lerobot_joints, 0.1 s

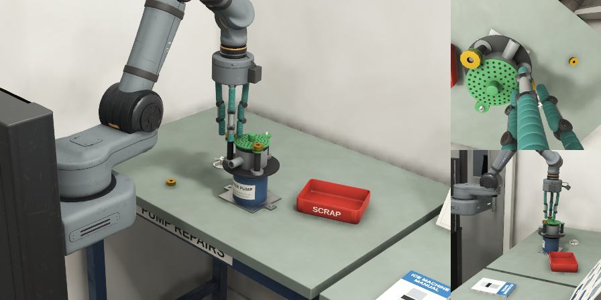R joints -7 0 22 106 -16 61 96, 557 58 180, 0 0 -100, -96 29 1, 34. Torso joints 820. Base. Camera -686 -1116 912, 66 63 -42, 70 -72 2
{"j1.pos": -6.5, "j2.pos": 0.2, "j3.pos": 21.8, "j4.pos": 106.2, "j5.pos": -16.1, "j6.pos": 61.2, "j7.pos": 96.5, "grip.pos": 27, "t1.pos": 819.6, "forward.pos": 0.0, "left.pos": 0.0, "turn_left.pos": 0.0}

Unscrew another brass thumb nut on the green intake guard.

{"j1.pos": -11.1, "j2.pos": 6.7, "j3.pos": 21.9, "j4.pos": 106.0, "j5.pos": -16.3, "j6.pos": 61.2, "j7.pos": 124.2, "grip.pos": 27, "t1.pos": 819.6, "forward.pos": 0.0, "left.pos": -0.3, "turn_left.pos": 0.0}
